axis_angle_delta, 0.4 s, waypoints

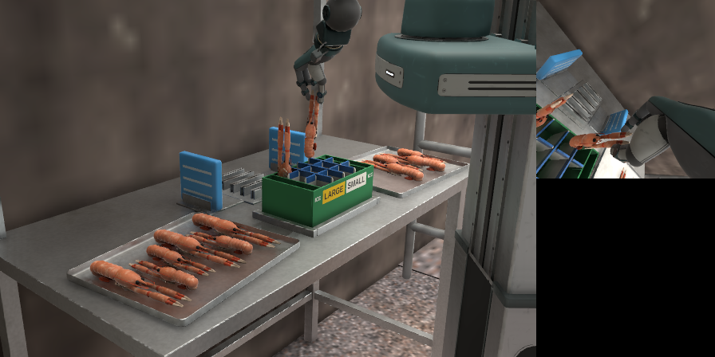R 220 -443 268, -20 -23 -95, 66 -75 4, 12, tips 16 28 124, 15 66 125, 7 44 67. Base. Camera 320 925 522, 1 -95 -32, -100 -1 0

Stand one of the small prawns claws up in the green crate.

position: -0.4 -0.2 -5.5; rotation: -0.03 0.04 -1.00 0.3; gripper: 0.0; thumb: 0.0 0.4 -0.1; index: 0.1 -0.4 -0.1; middle: 0.0 0.0 0.0
base: 0.0 0.0 0.0
